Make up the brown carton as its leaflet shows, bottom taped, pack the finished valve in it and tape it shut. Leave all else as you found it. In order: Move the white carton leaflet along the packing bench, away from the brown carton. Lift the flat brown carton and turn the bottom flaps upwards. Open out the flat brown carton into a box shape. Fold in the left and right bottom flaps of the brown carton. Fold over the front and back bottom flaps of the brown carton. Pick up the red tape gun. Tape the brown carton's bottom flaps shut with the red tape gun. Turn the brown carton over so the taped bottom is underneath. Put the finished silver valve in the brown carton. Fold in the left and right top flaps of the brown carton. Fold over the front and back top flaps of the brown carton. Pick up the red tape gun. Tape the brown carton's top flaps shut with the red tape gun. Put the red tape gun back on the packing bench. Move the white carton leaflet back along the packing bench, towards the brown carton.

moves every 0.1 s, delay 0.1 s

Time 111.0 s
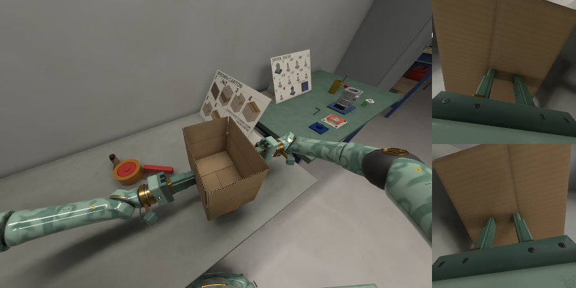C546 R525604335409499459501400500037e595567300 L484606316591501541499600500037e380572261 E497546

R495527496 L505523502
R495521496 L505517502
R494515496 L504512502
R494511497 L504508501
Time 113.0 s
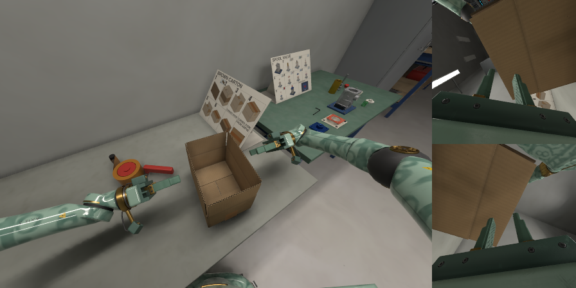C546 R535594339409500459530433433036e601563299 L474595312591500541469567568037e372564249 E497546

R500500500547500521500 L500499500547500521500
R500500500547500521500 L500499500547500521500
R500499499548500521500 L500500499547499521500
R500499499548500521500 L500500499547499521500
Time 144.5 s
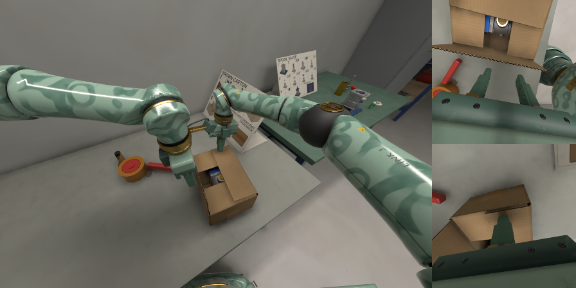C546 R506609354493598480593513533000e559544314 L483590310509600503533500406050e408521298 E497546

L515522506
L523508508501500499500
L526504509501500497500
L527507509502500494500
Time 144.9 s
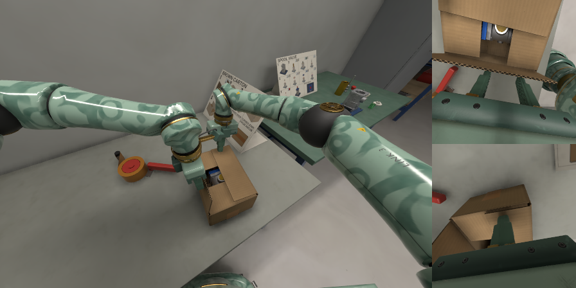C546 R506609354493598480593513533000e559544314 L491597313509599503533500406050e416526302 E497546

L526513509502500494500
L523518508502500495500
L518522506502501495500
L514524505502501495500
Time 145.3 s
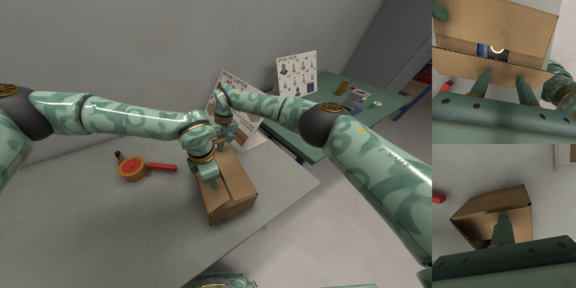C546 R505609354493598479593514533000e559544314 L500604316516598506534500406050e421533304 E497546

L509519503
R500500499 L505511501
R504488500 L500497500
R510476502500500500515 L495486498
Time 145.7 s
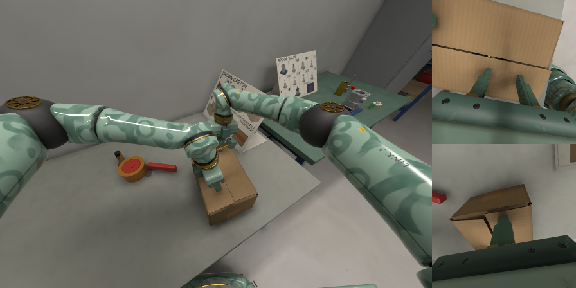C546 R506607354493598479593514533000e560543314 L502608317519598507533500406050e422536304 E497546

R520470503502500499500 L489477497500500499500
R527470503504500499540 L482472497500500499500
R538471503507501498535 L469471499
R547473503510501496539 L458473500
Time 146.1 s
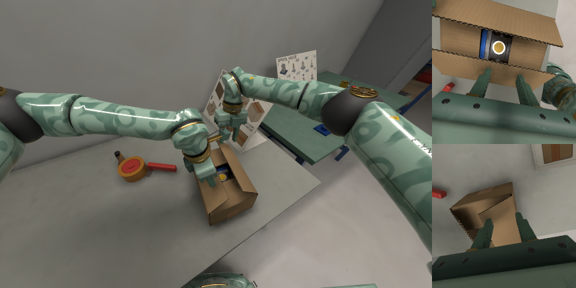C546 R518594356495599486594510533050e573534313 L494597316520598507533500406050e412529301 E497546

R551473502511501496500 L452474501
R547475502510500496500 L453476501
R529485501505500497500 L471485500
R511495500 L490495500
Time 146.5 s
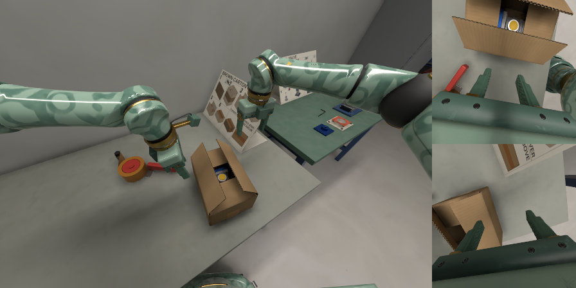C546 R536584357499600500594500533084e590527309 L476588317520598507533500406050e397524292 E497546

hold
hold
L499499499
hold
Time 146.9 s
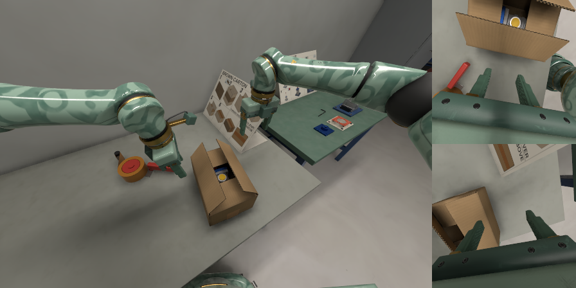C546 R536584357500600500594500533084e590527308 L476588317520598507533500406050e397524291 E497546

R500499499 L499499499
R500499499 L498499499
hold
hold
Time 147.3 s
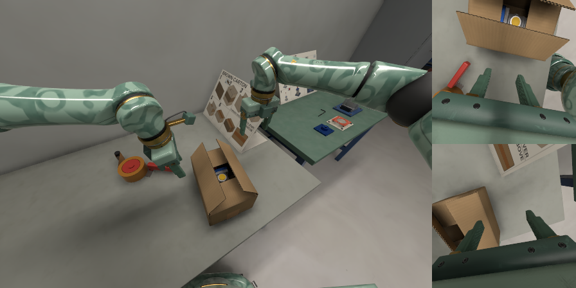C546 R536584357500600500594500533084e590526308 L475587317520598507533500406050e396524291 E497546

hold
L480513507491500501505
L460526514483500501503
L453529518482502498500
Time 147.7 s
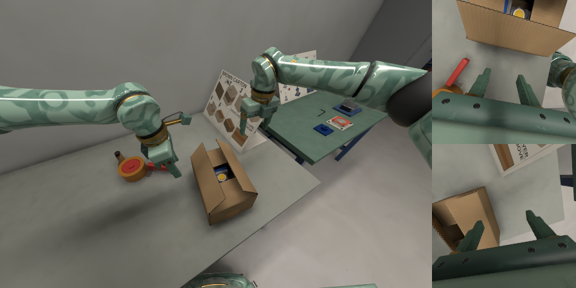C546 R536584357500600500594500533084e590526309 L466593320519598494533488407053e393527289 E497546

L455526521487505495500
L459522528495509493500
L460518536504513492500
L458513538510516492505
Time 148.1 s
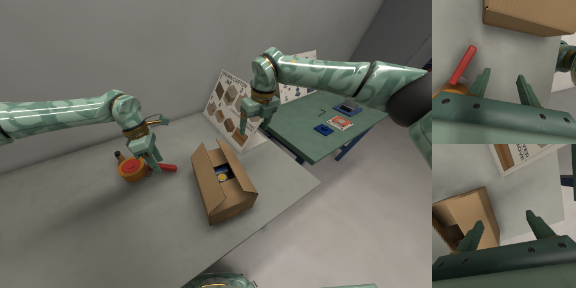C546 R536584357500600500594500533084e590526308 L447603332526595482519477405053e389534287 E497546

L455510537513519492500
L454508534514521493497
L457508529514521494500
L472515518510515496500
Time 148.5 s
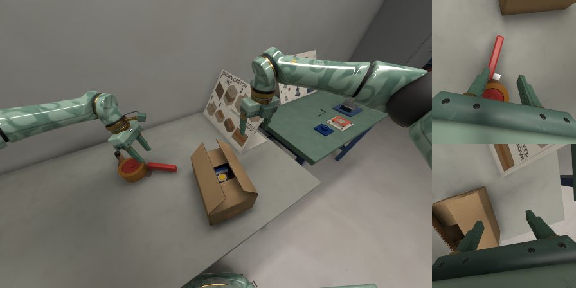C546 R536584357500600500594500533084e590526308 L428608347533594491488494401055e388538285 E497546

L490523508506508499500
L504529502
L510530499
L508519498
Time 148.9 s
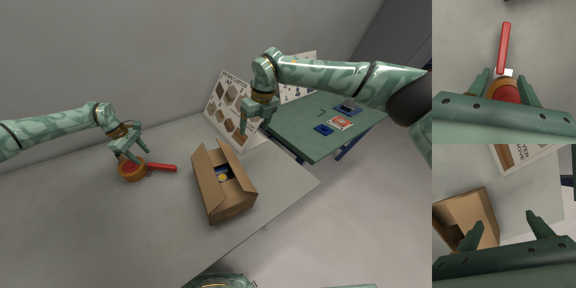C546 R536584357500600500594500533084e590526308 L427620348534594492480499402055e390544286 E497546

L503505499
hold
hold
L500500500
hold
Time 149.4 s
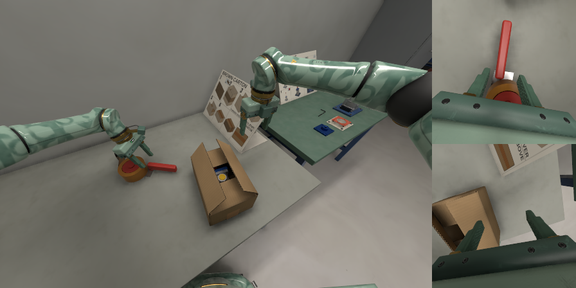C546 R536584357500600500594500533084e590526308 L427621348533594493481500402055e390545287 E497546

L502504501500498500500
L504513503500495500500
L506521502500494500500
L508524500
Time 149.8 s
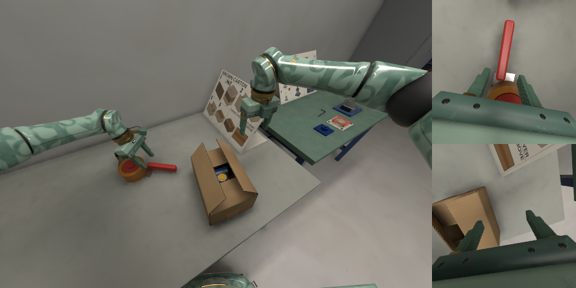C546 R536584357500600500594500533084e590526308 L429626349534594494485499401055e392548287 E497546

L509524499
L509524499501500500500
L507518499
L503508499
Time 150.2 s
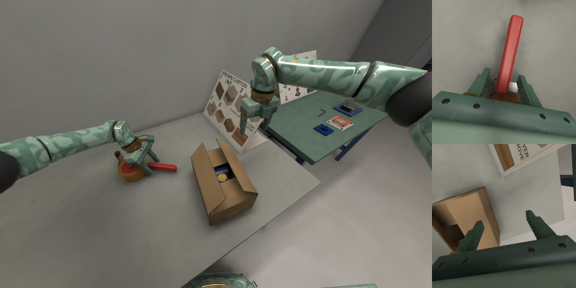C546 R536584357500600500594500533084e590526308 L433636349534594495487500401055e395554289 E497546

hold
hold
L500499499500500500472
hold
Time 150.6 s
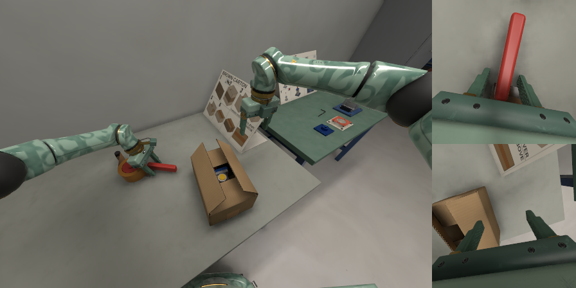C546 R536584357500600500594500533084e590526308 L433637349534594495487500401052e395554289 E497546

hold
L500499500
L500499500500500500473
hold
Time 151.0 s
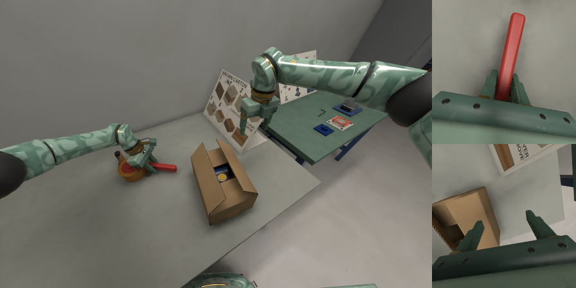C546 R536584357500600500594500533084e590526308 L433637349534594495487500401022e395554289 E497546

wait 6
L501499500
hold
hold
hold
L500476499
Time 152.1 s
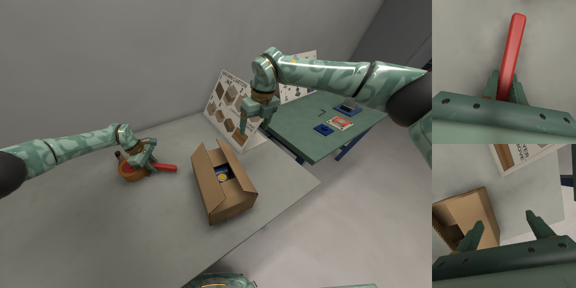C546 R536584356500600500594500533084e590526308 L433637349534594495487500401022e395554289 E497546

L500455501501500500500
L497457510507501501500
L495471519514501502500
L493484530521501502500
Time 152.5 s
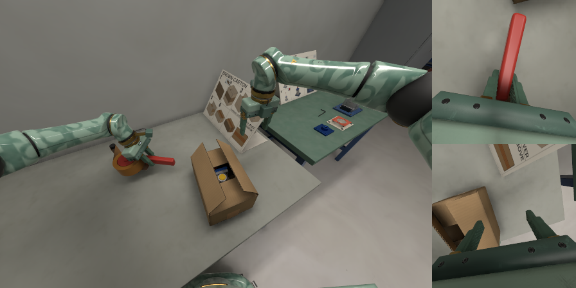C546 R536584357500600500594500533084e590527309 L432623352534594502486508401022e390546286 E497546

L493492537527502501500
L495491538529502500500e491505491
L499484536530502499500e492505492
L504478533530503499500
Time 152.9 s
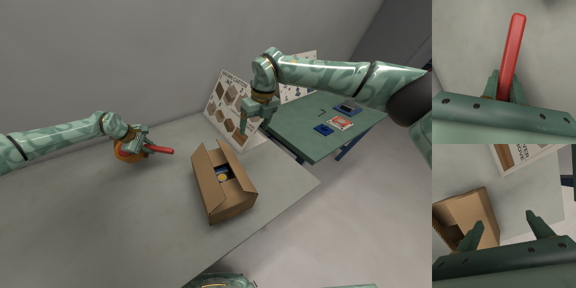C546 R536584356500600500594500533084e591526308 L430619368535586537483545412022e387548282 E497546

L509473529529503497500
L514467524529504495500
L519462519529505494500
L525456514529506493500
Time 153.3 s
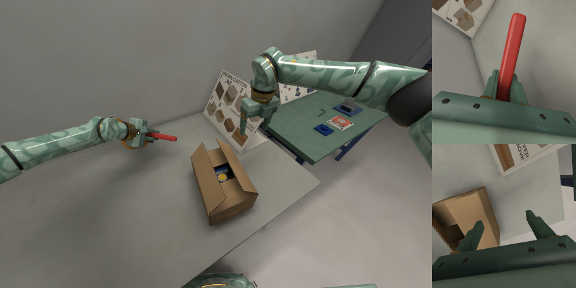C546 R536584356500600499594500533084e590526308 L435607380543560567482579441022e384553278 E497546

L531452508528506492500
L535448502527507490500e501499501
L538446496525508488500e501492505
L540445491523507487500e503499504
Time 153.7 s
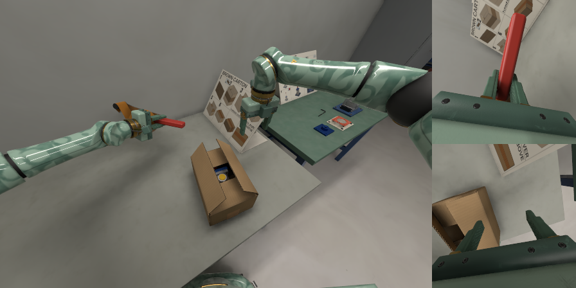C546 R536584356500600500594500533084e590526308 L450586383556522580491597479022e384553278 E497546

L540446486520507487500e505507503
L539447482518507487500e506509503
L538446479517507487500e508509505
L536447477515506486500e509509505
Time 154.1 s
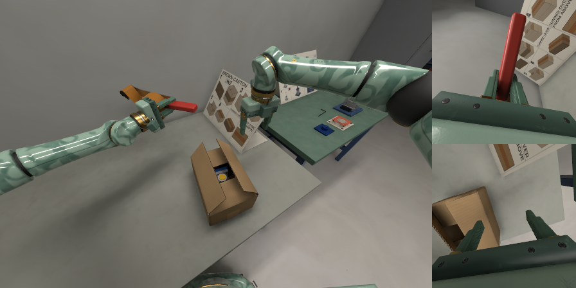C546 R536584356500600500594500533084e590526308 L467562376565487574511599508022e387557280 E497546

L534448474513506485500e510508507
L531446471512506485500
L529446470511507484500
L525446468510507484500
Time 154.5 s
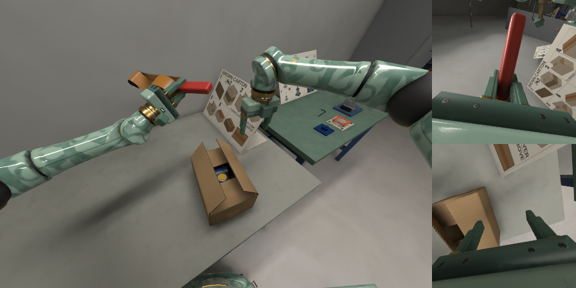C546 R536584356500600499594500533084e590526308 L481539365565458564535591524022e392561283 E497546

L521447466508506483500
L517447463506507482500
L513447461506508482500
L507447459505508481500e514504508
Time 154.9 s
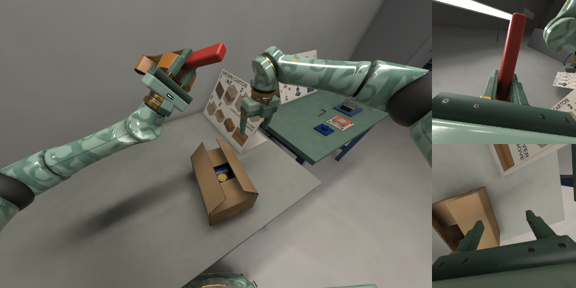C546 R536584356500600499594500533084e590526308 L490516351556436552561575527022e398565286 E497546

L502448458503510480500
L496451455500512479500
L491456455498514479500
L489467458496517480500
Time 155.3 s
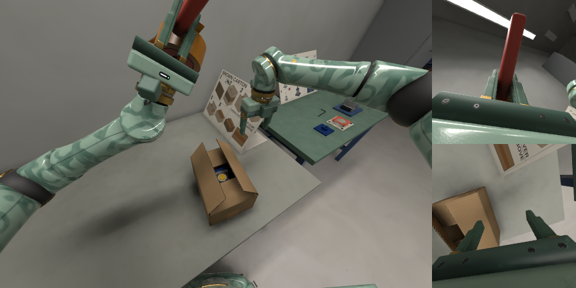C546 R536584356500600499594500533084e590526308 L489495332541420545584552516022e404568289 E497546

L490480463493520482500
L498497472490522487500
L508512480488524492500
L516525487486524496500e501516489
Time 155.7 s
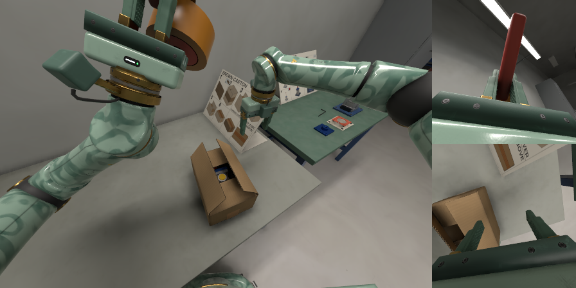C546 R536584356500600500594500533084e590526308 L487490318535418545594530482022e407575287 E497546

L522533492484523499500e499516488
L526538493483522500500e500516488
R499499499 L529542493483522501500e501517487
R494500498 L529545492482521502500
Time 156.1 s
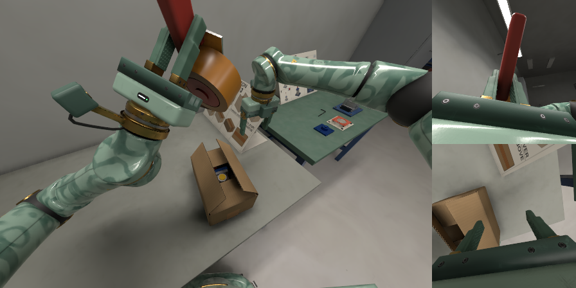C546 R536584356500600500594500533084e590526308 L497506315550429550581517444022e407583281 E497546

R487500496 L528548490480521503500
R470500492 L526549488480520503500
R453500488501499500500 L525550485479520502500
R446501486 L523551482478519502500
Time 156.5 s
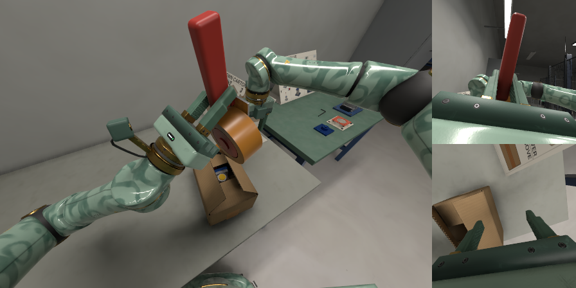C546 R526584354500600500594500533084e582527311 L509528310568447550558498419022e407589273 E497546

R447502486 L522551480478518503500
R450504487500499500500 L519550480480515503500
R456508489e465510504 L515547481483512502500
R472518492 L511542487493507502500
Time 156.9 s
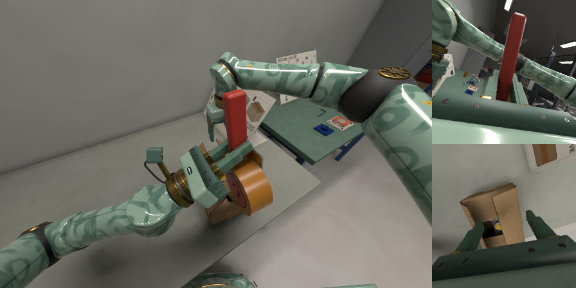C546 R504586348501600500594499535084e565529314 L518551302582465545537472411022e406595265 E497546

R489527496500500501496 L509537493502503502500
R498530499 L508535496505501502500
R500530499500500500483 L507534497504500502500
R500526499 L503521498
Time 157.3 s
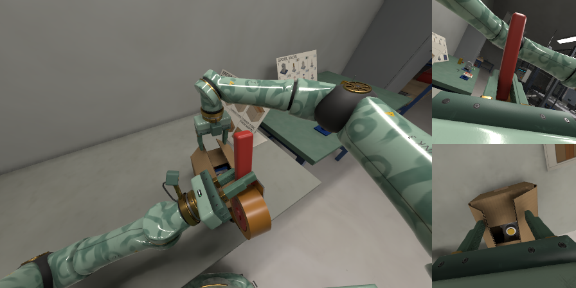C546 R498597347500600500594500535067e562537314 L522567298585467541533475409022e411605247 E497546

R500523500501500500481
R501522500
R501518500500500500488 L501499500
R501516500
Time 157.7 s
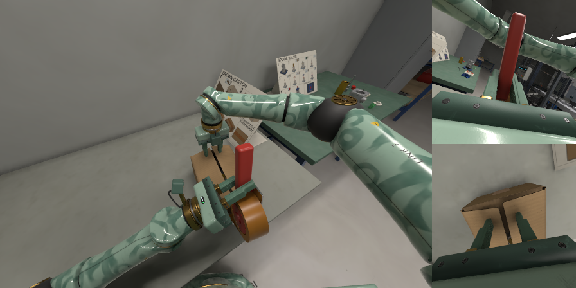C546 R498607347500600500594500535035e562542314 L522571298585467541534475409022e413607244 E497546

R501513500
R501510500
hold
hold
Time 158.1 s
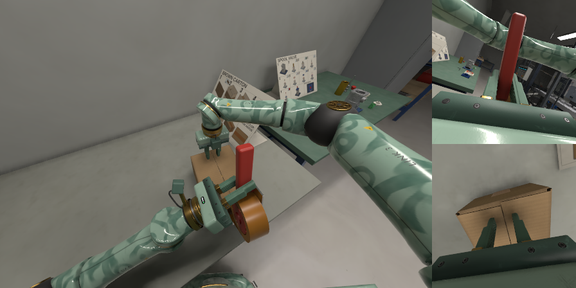C546 R498609347500600500594500535033e562543314 L522571298585467541534476409022e413607244 E497546

hold
hold
L499499501
hold
L500500501
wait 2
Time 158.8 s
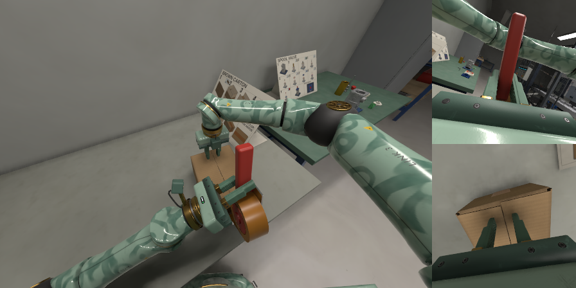C546 R498609347500600500594500535033e562543314 L522571298585467540534476409022e413607244 E497546

L498499504
L496499508
L496499509
L496499509
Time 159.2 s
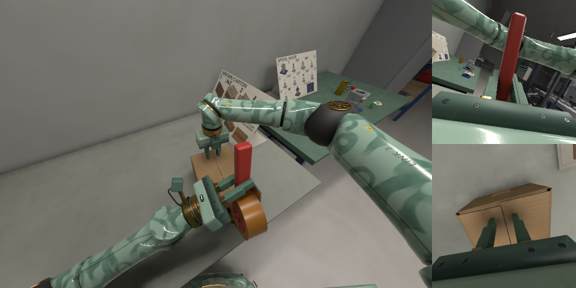C546 R498609347500600500594500535033e562543314 L521571300585467540534476409022e413607245 E497546

L496499509
L496499509502499500500
L497499507
hold
